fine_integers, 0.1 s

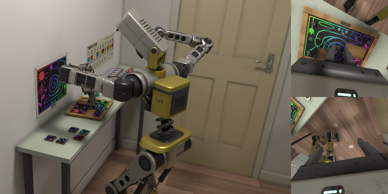R 269 -300 257, 0 0 -100, 0 -100 0, 110. L 446 35 49, -21 -15 -97, -58 82 0, 26. Base. Camera -942 1292 904, 57 -72 -39, -76 -65 9
26930,-30025,25657,31416,-20,2,11000,44577,3483,4872,8777,-27546,1133,2635,0,0,0

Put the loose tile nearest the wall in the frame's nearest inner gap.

26927,-30024,25658,31415,-20,3,11000,43714,5144,6878,7355,-28108,919,2635,-6,0,0
